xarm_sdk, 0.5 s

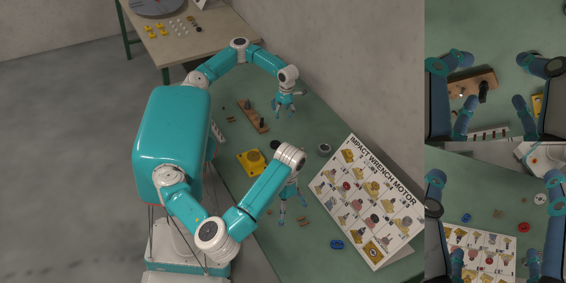R 398 -303 335, 0 0 -100, 0 100 0, 126, tips 0 -73 123, 72 0 123, 0 72 123, -72 0 123. L 439 341 131, 0 0 -100, 84 -54 0, 66, tips 0 40 123, 40 0 123, 0 -40 123, -40 0 123. Base. Camera 273 -983 1329, -8 68 -73, 99 10 -2
right.set_servo_cartesian([398.1, -303.0, 334.7, 179.8, 0.1, -179.9])
right.set_gripper_position(850)
right.move_thumb(0.0, -72.6, 123.2)
right.move_index(72.4, 0.0, 123.3)
right.move_middle(0.0, 72.4, 123.3)
right.move_ring(-72.4, 0.0, 123.3)
left.set_servo_cartesian([439.0, 340.7, 131.1, 179.8, 0.1, 57.4])
left.set_gripper_position(447)
left.move_thumb(0.0, 39.7, 123.3)
left.move_index(39.9, 0.0, 123.2)
left.move_middle(0.0, -40.1, 123.2)
left.move_ring(-39.8, 0.0, 123.3)
base.move(0.0, 0.0, 0.0)

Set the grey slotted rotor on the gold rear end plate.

right.set_servo_cartesian([397.9, -303.5, 334.6, 179.8, 0.0, -179.9])
right.move_thumb(0.0, -72.5, 123.2)
right.move_index(72.3, 0.0, 123.3)
right.move_middle(0.0, 72.3, 123.3)
right.move_ring(-72.3, 0.0, 123.3)
left.set_servo_cartesian([453.5, 366.7, 129.0, 180.0, 0.1, 55.5])
left.set_gripper_position(449)
left.move_thumb(0.0, 39.0, 123.3)
left.move_index(39.5, 0.0, 123.1)
left.move_middle(0.0, -40.5, 122.7)
left.move_ring(-39.7, 0.0, 123.3)
